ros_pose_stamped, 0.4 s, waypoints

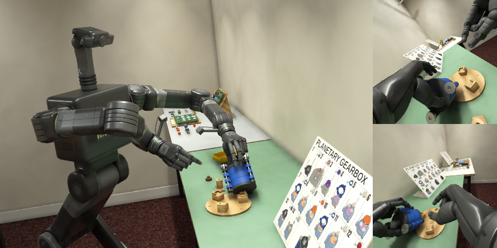R 429 40 164, 70 44 -56, 64 -73 23, 10, tips 15 29 125, 15 65 126, 7 44 75, -10 40 66, -22 39 60. L 515 152 117, 32 -39 -86, -60 62 -51, 74, tips 15 -2 124, 24 -90 125, 6 -91 125, -10 -40 66, -22 -39 60. Base. Camera 1139 -1039 628, -55 80 -24, 84 53 -12
right_pose: {position: {x: 0.4288, y: 0.0399, z: 0.1638}, orientation: {x: -0.806, y: -0.362, z: -0.464, w: 0.064}}
right_gripper: {position: 0.0101}
right_thumb: {thumb_x: 0.0150, thumb_y: 0.0294, thumb_z: 0.1246}
right_index: {index_x: 0.0151, index_y: 0.0649, index_z: 0.1257}
right_middle: {middle_x: 0.0068, middle_y: 0.0441, middle_z: 0.0746}
right_ring: {ring_x: -0.0099, ring_y: 0.0402, ring_z: 0.0662}
right_little: {little_x: -0.0215, little_y: 0.0392, little_z: 0.0599}
left_pose: {position: {x: 0.5150, y: 0.1520, z: 0.1166}, orientation: {x: -0.359, y: 0.896, z: -0.250, w: 0.081}}
left_gripper: {position: 0.0739}
left_thumb: {thumb_x: 0.0149, thumb_y: -0.0017, thumb_z: 0.1240}
left_index: {index_x: 0.0239, index_y: -0.0904, index_z: 0.1255}
left_middle: {middle_x: 0.0060, middle_y: -0.0907, middle_z: 0.1250}
left_ring: {ring_x: -0.0098, ring_y: -0.0400, ring_z: 0.0657}
left_little: {little_x: -0.0217, little_y: -0.0393, little_z: 0.0596}
base: {forward: 0.0000, left: 0.0000, turn_left: 0.000}

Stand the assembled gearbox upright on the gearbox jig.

right_pose: {position: {x: 0.4284, y: 0.0401, z: 0.1639}, orientation: {x: -0.806, y: -0.362, z: -0.464, w: 0.064}}
right_thumb: {thumb_x: 0.0151, thumb_y: 0.0297, thumb_z: 0.1246}
right_index: {index_x: 0.0147, index_y: 0.0644, index_z: 0.1257}
right_middle: {middle_x: 0.0065, middle_y: 0.0440, middle_z: 0.0745}
right_ring: {ring_x: -0.0099, ring_y: 0.0403, ring_z: 0.0662}
right_little: {little_x: -0.0206, little_y: 0.0394, little_z: 0.0597}
left_pose: {position: {x: 0.5150, y: 0.1512, z: 0.1126}, orientation: {x: -0.354, y: 0.897, z: -0.251, w: 0.080}}
left_gripper: {position: 0.0722}
left_thumb: {thumb_x: 0.0152, thumb_y: -0.0029, thumb_z: 0.1243}
left_index: {index_x: 0.0232, index_y: -0.0912, index_z: 0.1255}
left_middle: {middle_x: 0.0060, middle_y: -0.0909, middle_z: 0.1250}
left_ring: {ring_x: -0.0098, ring_y: -0.0401, ring_z: 0.0666}
left_little: {little_x: -0.0214, little_y: -0.0393, little_z: 0.0596}
base: {forward: 0.0001, left: 0.0002, turn_left: 0.001}
